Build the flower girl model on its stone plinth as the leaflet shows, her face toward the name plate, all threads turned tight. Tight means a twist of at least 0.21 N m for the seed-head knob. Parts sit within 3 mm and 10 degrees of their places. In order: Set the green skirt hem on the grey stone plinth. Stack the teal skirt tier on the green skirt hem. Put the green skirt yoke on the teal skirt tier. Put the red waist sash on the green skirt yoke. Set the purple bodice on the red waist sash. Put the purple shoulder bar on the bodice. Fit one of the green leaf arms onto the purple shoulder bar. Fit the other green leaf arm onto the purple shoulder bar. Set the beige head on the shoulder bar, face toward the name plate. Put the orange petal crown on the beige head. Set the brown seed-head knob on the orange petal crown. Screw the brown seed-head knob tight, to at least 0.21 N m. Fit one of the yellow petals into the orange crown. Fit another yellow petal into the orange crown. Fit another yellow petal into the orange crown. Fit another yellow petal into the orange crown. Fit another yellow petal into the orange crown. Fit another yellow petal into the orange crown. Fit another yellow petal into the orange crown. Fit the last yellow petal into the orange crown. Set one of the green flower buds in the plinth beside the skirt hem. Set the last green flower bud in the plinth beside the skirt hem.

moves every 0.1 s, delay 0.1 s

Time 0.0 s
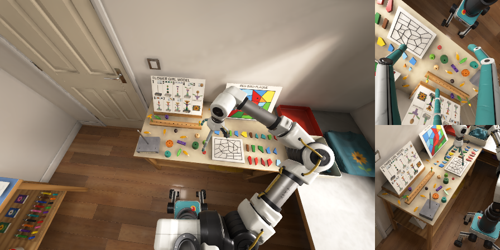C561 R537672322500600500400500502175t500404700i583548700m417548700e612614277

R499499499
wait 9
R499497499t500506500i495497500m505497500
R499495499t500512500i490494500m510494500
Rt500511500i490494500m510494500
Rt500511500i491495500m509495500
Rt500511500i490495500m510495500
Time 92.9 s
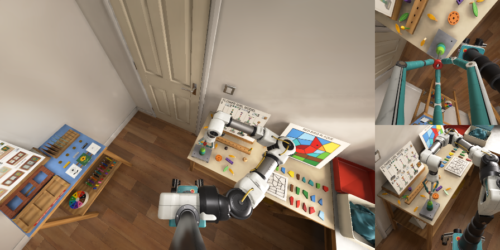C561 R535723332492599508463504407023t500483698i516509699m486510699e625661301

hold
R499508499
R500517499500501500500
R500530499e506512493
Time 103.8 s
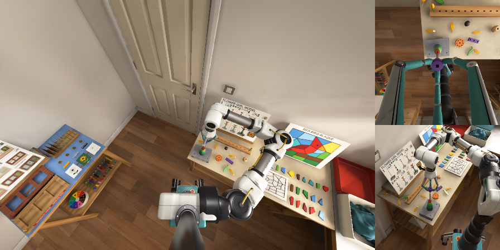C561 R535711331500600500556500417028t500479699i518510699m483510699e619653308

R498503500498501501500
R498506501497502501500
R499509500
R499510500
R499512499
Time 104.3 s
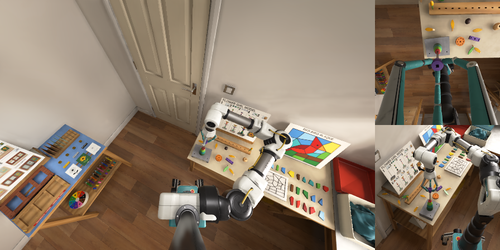C561 R535713331499600497554499416028t500479699i518510699m483510699e619655308

R498512499
R498508499
hold
hold
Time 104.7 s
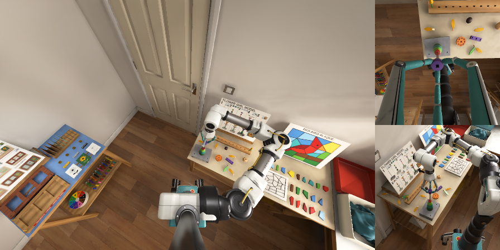C561 R535717332499600497554498416028t500479699i518510699m483510699e619657307

hold
R499508499
R499517498i487491495m512491495
R499528498501500499500
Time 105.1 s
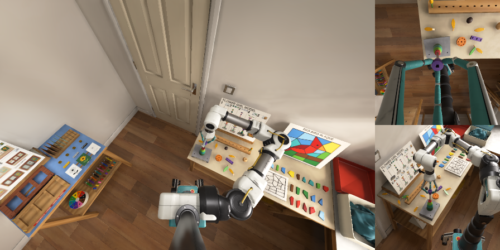C561 R535719332499600497554498416028t500479699i518511699m483510699e619657308

R499534499
R498538499
R499539499e503516495
R499535499e503514495
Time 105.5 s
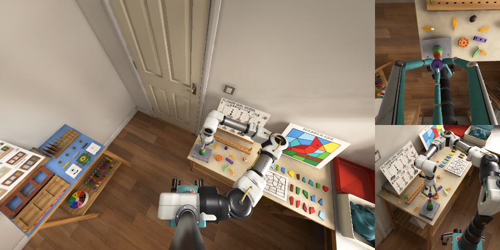C561 R535732332500600498554498416028t500479699i517510699m483510699e619663307

R499529499e504511495
R499519499
R499511499
hold
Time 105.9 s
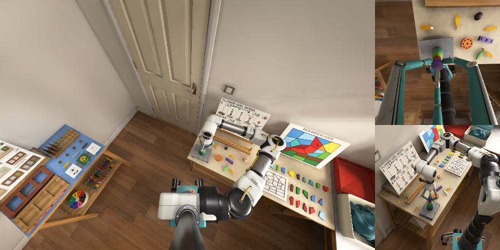C561 R535741331500600498554499416028t500479699i517510699m483510699e619667307

hold
R499500500
hold
hold
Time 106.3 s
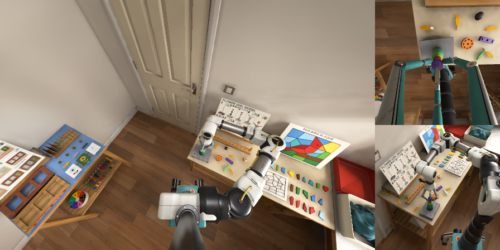C561 R535742331500600498554499416028t500479699i517510699m483510699e619667306

Rt500507498i491494497m510494497
Rt500502499i497498499m503498499
R499499499t500499500i501500500m499500500
Rt500499500i501500500m499500500
Rt500498500i502501500m499501500
Rt500498500i502501500m498501500
Rt500494500i505503500m494503500
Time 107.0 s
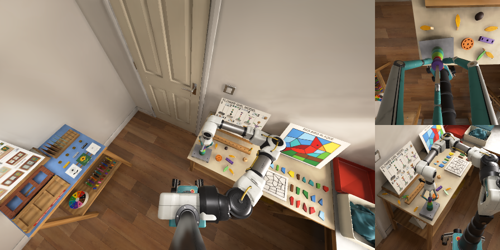C561 R535742332500600498554499416032t500477699i519511699m481511699e619667306

Rt500492500i507504500m492505500
Ri506503500
Rt500497501i504502500
hold
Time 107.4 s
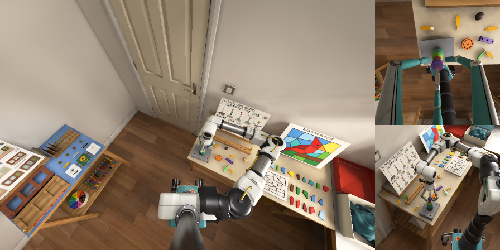C561 R535742331500600498554499416049t500469699i526515699m473516699e620667306

hold
R499497499
R499489499
R500481499500501500500
R507478497500508500500
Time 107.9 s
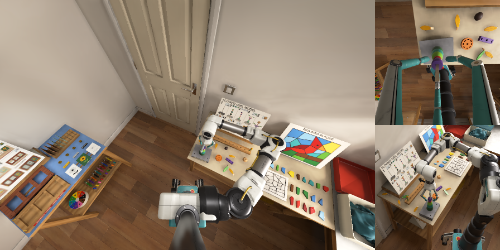C561 R535740331500600498554499416051t500468700i528516699m472516699e620667306

R517481493500517500500
R535495488500525500500
R551510484500530499500
R561523481500532499500
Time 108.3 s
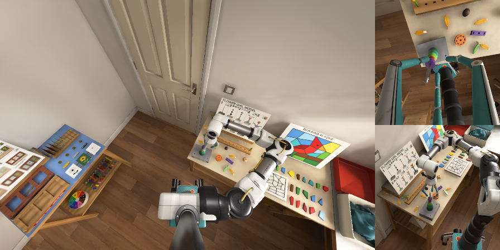C561 R544736329499600499535499406051t500468700i528516699m472516699e625664301

R563530480500531499500
R561536480500530499500
R559539481500529499500
R557542482500529499500
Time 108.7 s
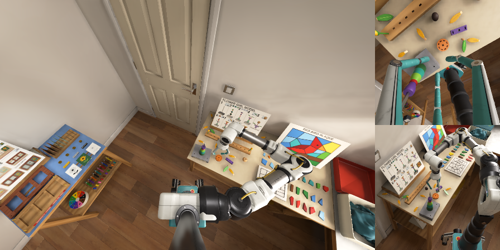C561 R566748323499600499497499400051t500468700i528516699m472516699e639666279

R555544483501529499500
R553548483501530499500
R549549484501530499500
R539545487501527499500
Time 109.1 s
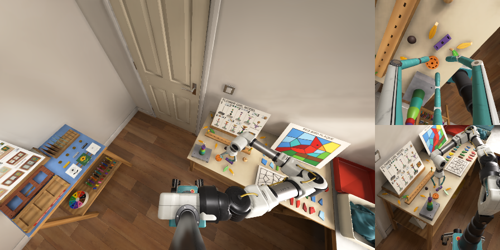C561 R585764317499600499461499408051t500468700i528516699m472516699e645665260

R527538491501523500500
R514527495501517500500
R507517497500511500500
hold
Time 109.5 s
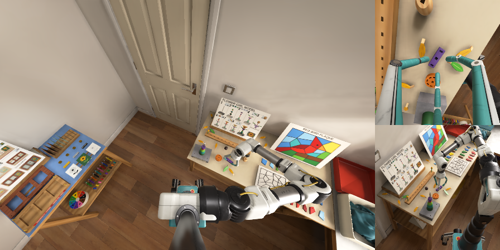C561 R595777314499600500438500422051t500468700i528516699m472516699e646665253

R499502499
hold
hold
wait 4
R499510499500501499500
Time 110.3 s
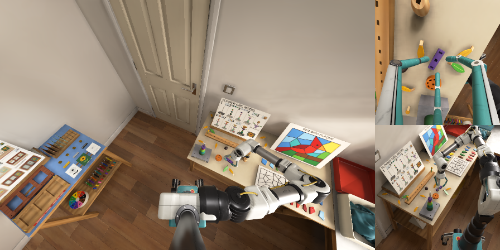C561 R595779314499600500436499423051t500468700i528516699m472516699e646666254

R499520499e498505509
R499523498e498505509
R499517499
hold
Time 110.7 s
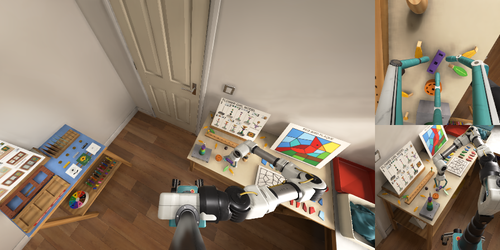C561 R595786314500600499435500424051t500468700i528516699m472516699e645667256

R499503499
hold
hold
hold
Rt500503500i498499500m502499500
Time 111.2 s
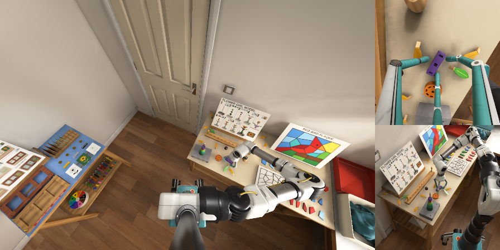C561 R595787314500600500435500424051t500468700i528516699m472516699e645668257

Rt500509500i493496500m507496500
Rt500513500i490494500m510494500
Rt500506500i491494500m509495500
Rt500504500i496498500m504497500
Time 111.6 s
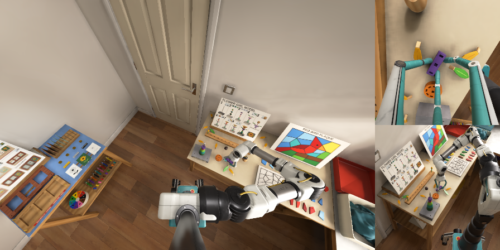C561 R595787314500600500435500424032t500479700i520512699m480512700e645668257

Rt500504499i499499500
Rt500509497i496497498m505496498
Rt500511497i492494497m509493497
Ri492493497
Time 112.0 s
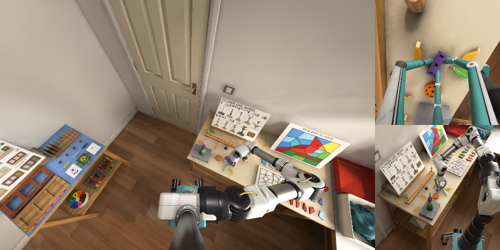C561 R595787314500600500435500424027t500480699i517512699m484511699e645668257

Ri496492498m504493498
Rt500509497i499493499m501493498
Ri501493499m500493498
Ri496495498m504495498
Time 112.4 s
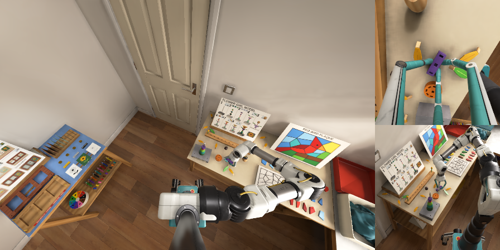C561 R595787314500600500435500424022t500480699i513510698m488510698e645668257

hold
R499498499
R498492499501499500500
R496483500
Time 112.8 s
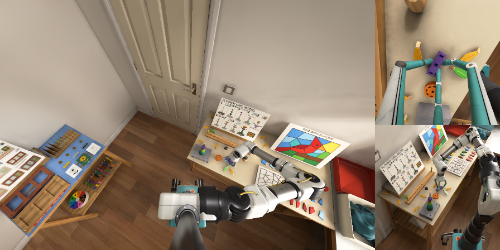C561 R595787314500600500435500424022t500480699i512511698m488511698e645668257

R486465503500497500500
R475449506500495500500
R465439508500493500500
R461436509500493499500
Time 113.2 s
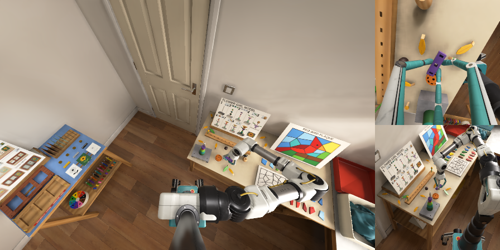C561 R590774316500600501439500421022t500480699i512511698m488511698e645666256

R460436510499494499500
R459437510499494500500
R458438510499494500500e493493531
R457438510500494500500e490489536
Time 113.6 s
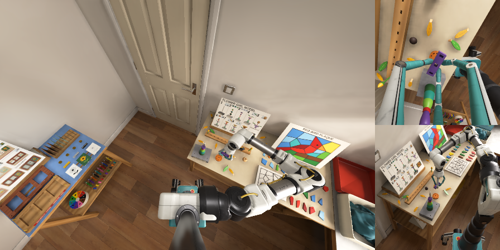C561 R576752320500600500445501417022t500480699i512511698m488511698e644665263

R456439510500494500500t500509498m503493499e486489541
R456440511500494500500
R454441511499494500500m504494498
R453442511499494500500
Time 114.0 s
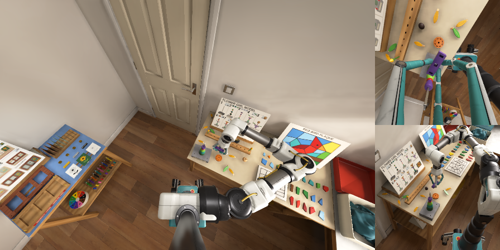C561 R561730324500600501451501413022t500480699i512511698m488510698e639661279

R450445512500494500500
R449450512500494500500
R454464510500494500500e468483540
R461481509500495500500
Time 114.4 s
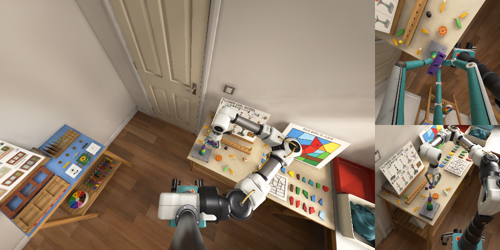C561 R544711328500600501458501409022t500480699i512510697m489510698e627656298

R473501505500495500500
R483515503500496500500
R492520501
R497517500
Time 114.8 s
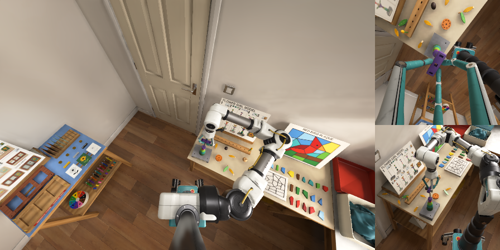C561 R535713330501600500463500407022t500480699i512510697m489510698e619654308

R498510499501499501500
hold
hold
R499499499500500500500
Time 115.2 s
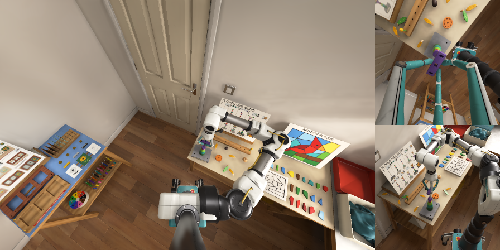C561 R535716330500600501464500407022t500480699i512510697m489510698e619657308

hold
hold
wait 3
R498502498501500497500
R498505498502500496500
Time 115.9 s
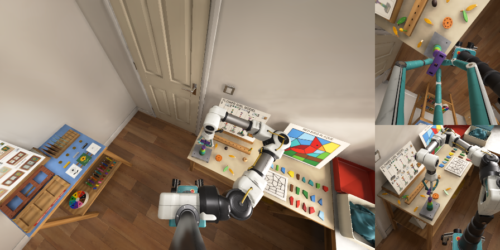C561 R535716331500600500464500407022t500480699i512510697m489510698e619657308

R498509498502500496500
R499510499
R499512498
R499512499
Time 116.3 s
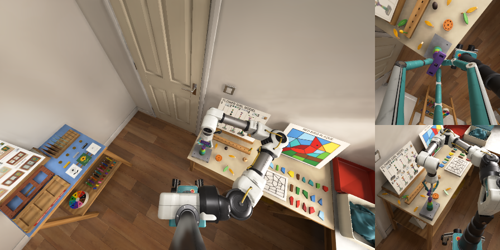C561 R535720330504600502464503407022t500480699i512510697m489510698e617657310

R499508499
R499503499
R499500499
hold
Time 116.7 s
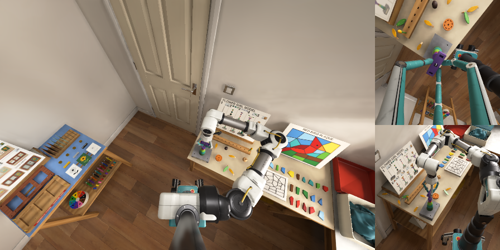C561 R535723330504600502464503407021t500480699i512511697m489510697e617659309

hold
R499507499500498500500
R499515499
R499525499500498500500
R499530499
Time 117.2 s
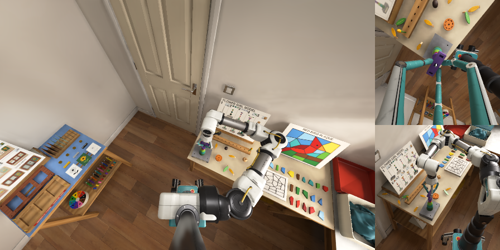C561 R535725330504600502466503406021t500480699i512511697m489510697e618660309

R499530499500499500500
R499526499
R499517499
R499510499
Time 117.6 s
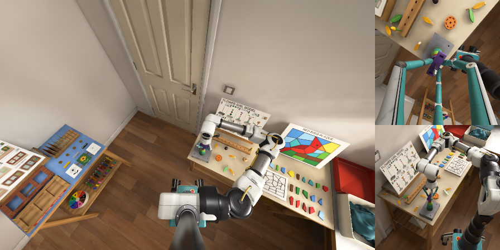C561 R535736330504600502467503406021t500480699i512511697m489510697e618665308

hold
R499501499
hold
hold
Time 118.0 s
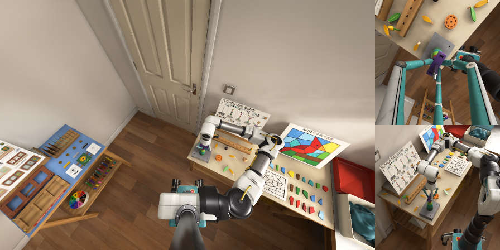C561 R535739330504600502467503406021t500480699i512511697m489510697e618667308

Rt500505499i499497500m501497500
Rt500501500i500500501m500500501
Rt500499500i501500500m499500500
Rt500498500i502500500m498500500
Rt500498499i502501499m498501499
Rt500497500i503501500m497501500
Rt500492500i509504501m490504501
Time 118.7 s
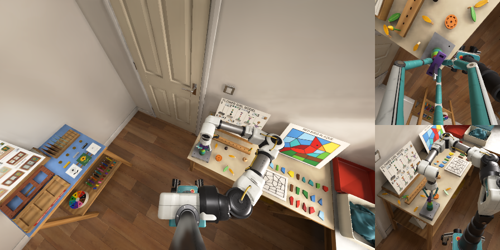C561 R535739330504600502467503406026t500477699i514512698m487512698e618667308

Rt500490500i513505501m486505501
Ri511504501m488504501
Ri507501501m493502501
Ri503500501
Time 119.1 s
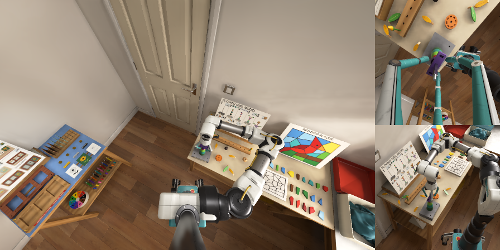C561 R535739330504600502467503406052t500467699i527517699m473517699e618667308

hold
Rm499500500
hold
R499494499
R499485499500501500500
R501479492501507499500e506489497
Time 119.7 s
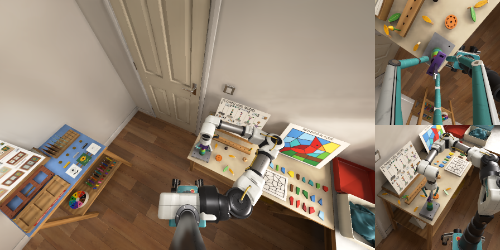C561 R535738330504600502467503406054t500467699i529517700m471517699e618667308

R505478479501518498500e509488494
R515486463502528497500e514492486
R527497449503535496500e526496474
R540511443503539495500
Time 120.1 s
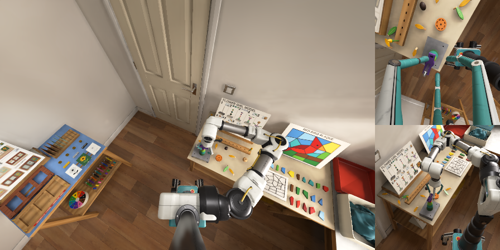C561 R539731322507600503446506416054t500467699i529517700m471517699e620663307

R549522446504539495500
R556529456504539496500
R560534468505538496500
R563538480505537496500
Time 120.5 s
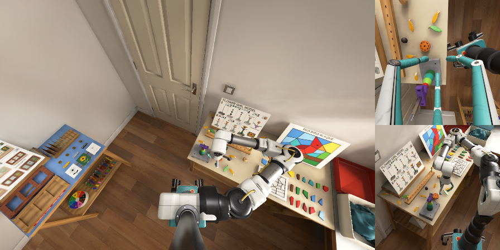C561 R557739305513599504414513451054t500467699i529517700m471517699e633664291

R563541492506536495500
R563542503507537495500
R561544512508537495500
R553542516508534496500
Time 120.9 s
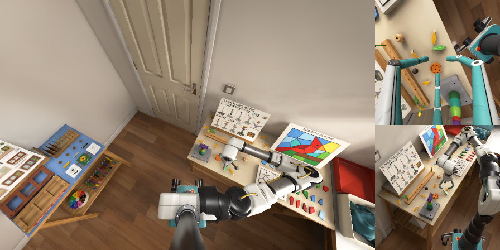C561 R580754303520598503402520496054t500467699i529517700m471517699e643665267

R539537515507529497500
R524528511506522497500
R511519506505515498500
R504510502503509499500
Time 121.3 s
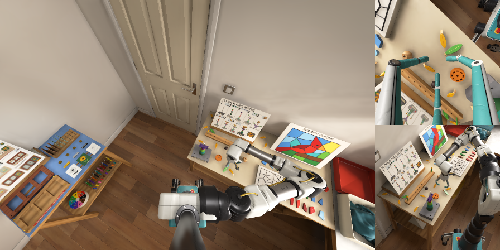C561 R594767308525597503408522531054t500467699i529517700m471517699e645666259

R500504500
hold
hold
hold
Rt500502501i506503501m503498501
